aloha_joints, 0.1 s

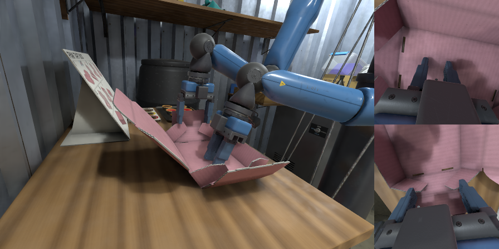R joints -15 15 96 0 -109 -84, 506 -102 898, 4 1 -100, 99 16 4, 89. L joints -27 3 98 -13 -85 35, 485 60 839, 34 7 -94, 15 -99 -2, 34. Torso joints 719. Base. Camera 645 437 1068, -20 -92 -32, -98 19 7
[-0.477, 0.049, 1.713, -0.222, -1.484, 0.617, 0.36, -0.260, 0.253, 1.679, -0.002, -1.899, -1.468, 0.95, 0.719, 0.000, 0.000, 0.000]

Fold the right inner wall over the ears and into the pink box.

[-0.476, 0.062, 1.650, -0.229, -1.462, 0.621, 0.37, -0.273, 0.259, 1.630, 0.003, -1.875, -1.453, 0.53, 0.717, 0.000, 0.000, 0.000]
